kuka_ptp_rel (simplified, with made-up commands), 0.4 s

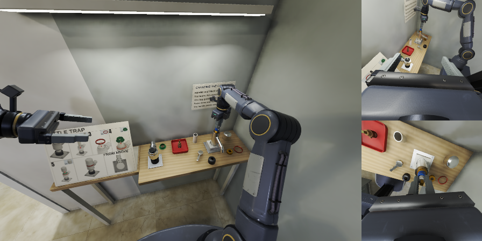R joints 6 37 0 57 -20 84 -31, 573 -340 202, 0 0 -100, 44 -90 0, 15. L joints 5 -1 -15 85 46 95 94, 398 236 425, 24 -87 -43, -94 -32 12, 110. Torso joints 458. Base. Camera 58 -15 684, 77 -14 -62, -17 -98 0

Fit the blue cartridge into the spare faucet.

R: PTP_REL {A1 0.30, A2 0.25, A3 -0.07, A4 1.20, A5 0.00, A6 -1.49, A7 0.16}
R: GRIP(0.3)
